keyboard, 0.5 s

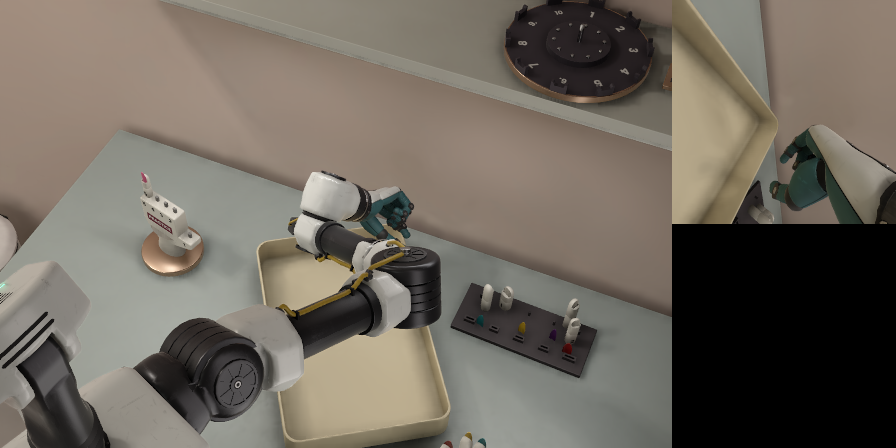R 108 1362 1070, 65 70 -30, 18 23 95, 16, tips 15 25 125, 15 68 126, 7 44 74, -10 40 66, -21 39 60. Base. Camera 2290, -1 78 63, 100 1 0

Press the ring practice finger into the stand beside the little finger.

> d97 f11 s46 i9 e25 l4
